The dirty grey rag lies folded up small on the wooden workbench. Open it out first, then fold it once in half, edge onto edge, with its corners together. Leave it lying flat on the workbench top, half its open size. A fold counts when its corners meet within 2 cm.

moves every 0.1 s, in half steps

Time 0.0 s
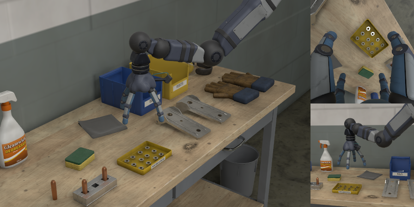C525 R484690648500600500439500421150t500414647i586500647m500586647r414500647e545645670

hold
Ri503500499r497500499
Ri511500495r489500495
Ri517500491r483500491
Ri520500489r480500489
hold
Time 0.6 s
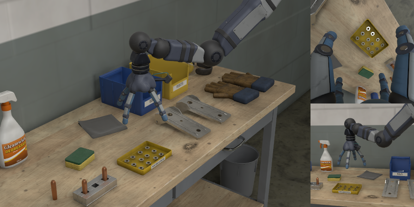C525 R484690648500600500439500421150t500414647i601500640m500586647r399500640e545645670

Ri513500491r487500491
Ri507500494r493500494
hold
Ri504500496r496500496
R500494500
R500480500e500482500
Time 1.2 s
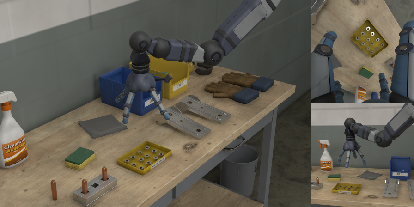C525 R484689648500600500439500421150t500414647i611500633m500586647r389500633e545645670

R500466500i502500498r498500498e500464500
R500462500e500458500
R500472500e500468500
R500486500e500482500
Ri503500498r497500498
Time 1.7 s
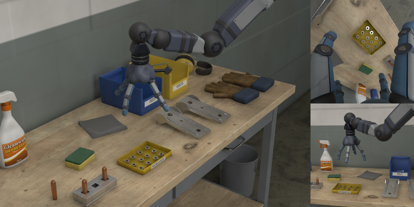C525 R484682648500600500439500421150t500414647i609500634m500586647r391500634e545637670

hold
Ri504500496r496500496
Ri504500496r496500496
Ri503500497r497500497
B506499500
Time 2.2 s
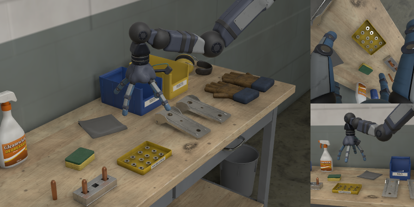C525 R484682648500600500439500421150t500414647i614500629m500586647r386500629e545637670

B517496501
B529493503
B541491504
B550490504
B557488504
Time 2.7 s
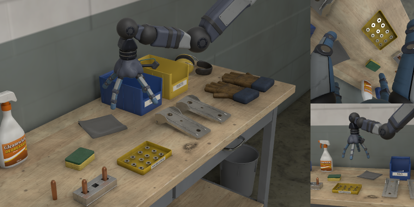C525 R472682662500600500440500420150t500414647i614500629m500586647r386500629e534637683

B561487505
B563486505
B561487505
B556488504
B549490504
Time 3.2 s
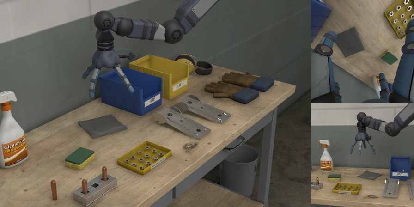C525 R452682683500600500441500419150t500414647i614500629m500586647r386500629e512637707

B539491503
B528494502
B515497501
hold
hold
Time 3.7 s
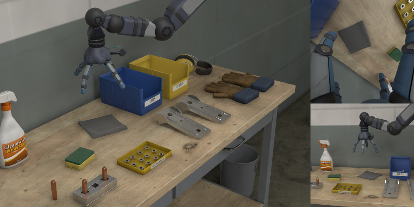C525 R444682692500600500441500419150t500414647i614500629m500586647r386500629e503637717

hold
hold
hold
R497526507500528500500t500502500m500499500
R497554512500558500500t500505500m500495500
R497574520500580500500t500508500m500492500
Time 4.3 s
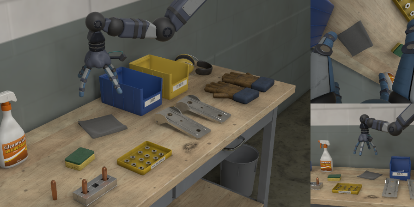C525 R444688693500600500426500433150t500416647i614500629m500584647r386500629e504638718

R495580521500594500500t500510500m500490500
R496578522500600500500t500510500m500490500
R494570519500600503500t500508500m500489500
R496564518500602503500t500506500m500489500
R497560517500602500500t500505500m500489500
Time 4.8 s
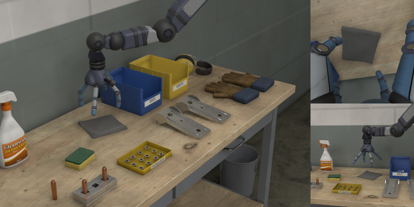C525 R442708699500600500402500518122t500430647i614500629m500568647r386500629e505640721

R496554515500602500500t500506500m500489500
R495546513501596502500t500507500m500489500
R497536512498580501500t500507500m500489500
R497524507498558501500t500508500m500489500
R499512506500530500500t500508500m500496500
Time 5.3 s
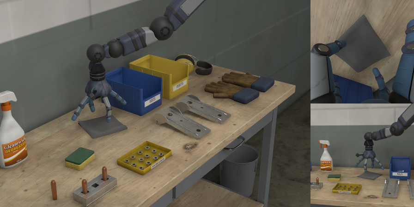C525 R442718702500600500440500580099t500439647i614500629m500554647r386500629e503638722

R500502500500510500500t500508500m500495500
Rt500508500
Rt500503500
Rt500505500
Rt500503499i500500501m500495499r500500501
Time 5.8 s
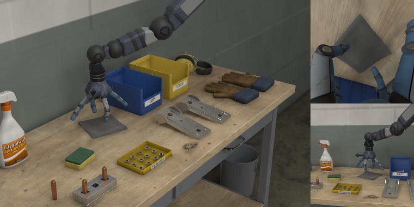C525 R442719702500600500448500585083t500449647i614500629m500548647r386500629e503638722

Rt500501500m500500499
R503500500t500501500m500501500 B500501500
R507500503i499500500r501500500 B501503500
R508500504i502500498r498500498 B502504500
R508500504 B503504500
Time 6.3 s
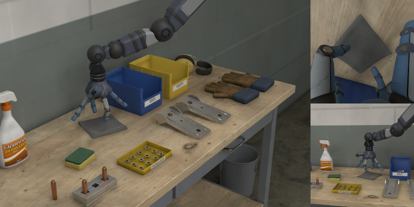C525 R442719702500600500447500585080t500452647i612500632m500548647r388500632e503640722

R511500505 B503504500
R513502505 B504506500
R516500506 B504507500
R515500507 B505507500
R520502508 B505508500
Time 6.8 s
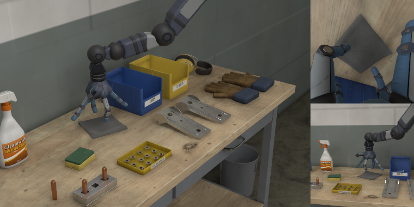C525 R442719703500600500447500585080t500452647i613500631m500548647r387500631e505644722

R519500509 B506509500
R522498506 B506510500
R523500511 B507510500
R524502510 B507511500
R524500510 B508511500
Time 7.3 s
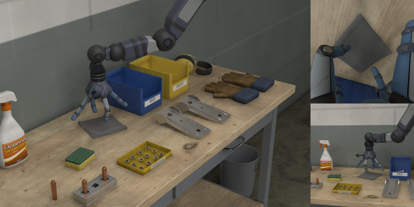C525 R442719703500600500447500585080t500452647i613500631m500548647r387500631e505649722

R529500509 B508512500
R528500512 B508513500
R528500512 B508513500
R528500512 B509513500
R531502512 B509513500
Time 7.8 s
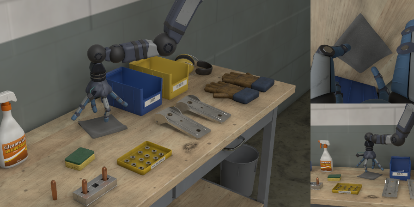C525 R442719703500600500447500585080t500452647i613500631m500548647r387500631e506655722

R531500512 B509514500
R534500513 B509514500
R531500512 B509515500
R531502512 B509515500
R531500512 B510514500
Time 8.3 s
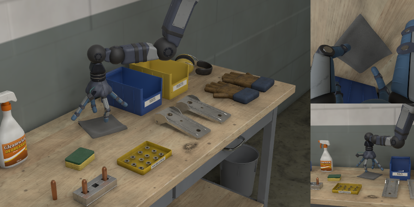C525 R442719703500600500448500585080t500452647i613500631m500548647r387500631e506659722

R534500513 B510514500
R532500514 B509514500
R533502511 B509514500
R531502512 B509514500
R531500512 B509514500
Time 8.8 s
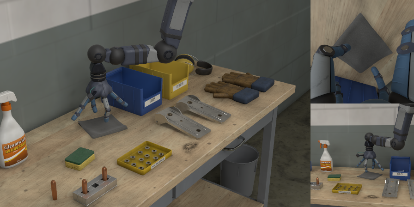C525 R442719703500600500447500585080t500452647i613500631m500548647r387500631e506661721

R531500512 B509514500
R531500512 B509513500
R527500510 B508513500
R527500510 B508512500
R524500510 B508512500
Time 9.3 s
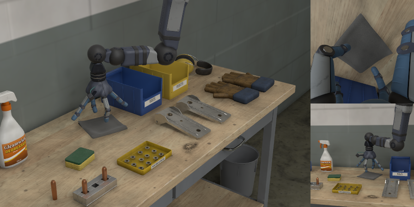C525 R442719703500600500447500585080t500452647i613500631m500548647r387500631e506663721

R524500513 B507511500
R524500510 B506510500
R523500508 B506510500
R520500508 B506509500
R517500507 B506509500
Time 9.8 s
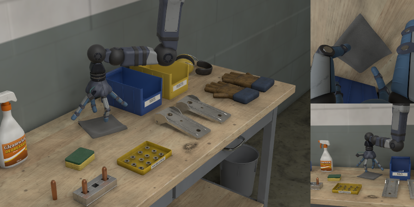C525 R442719703500600500448500585080t500452647i613500631m500548647r387500631e506664720

R520502508 B505508500
R515500504 B505507500
R513500505 B504506500
R512500506 B503505500
R510500503 B503504500
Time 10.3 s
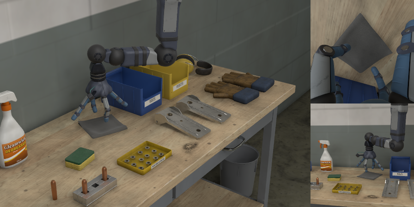C525 R442719703500600500448500585080t500452647i613500631m500548647r387500631e506664719

R508500504 B503504500
R505500504
B501502500
hold
R499500498
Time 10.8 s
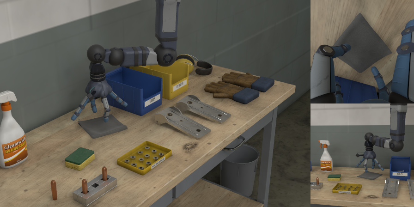C525 R442719703500600500448500585080t500452647i613500631m500548647r387500631e506664719

hold
hold
hold
R500516500
R497532500
R497538500
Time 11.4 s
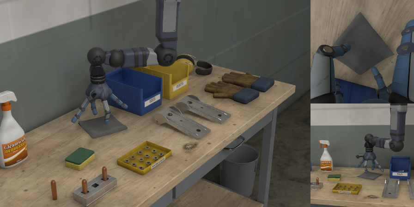C525 R442722703500600500447500585080t500452647i613500631m500548647r387500631e506664719

R497536500
R500528500
R500516500
R500508500
hold
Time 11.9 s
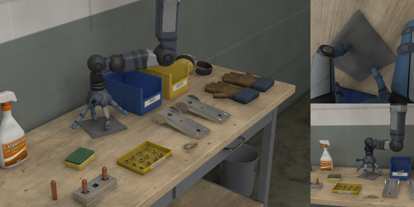C525 R441729703500600500447500585080t500452647i613500631m500548647r387500631e506664719

hold
R497502502500492500500
R495502506500484500500
R490502510500478500500
R488502511500472500500
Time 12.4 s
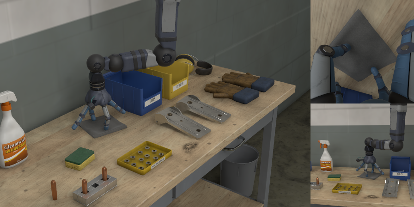C525 R440729704500600501439499579079t500451647i613500631m499547646r387500631e505664719

R487502512499470498500m502501500
R489502513499470498500t500501499
R487502512500470500500m502502500
R487502512500470500500
R488500511500474500500m502503501
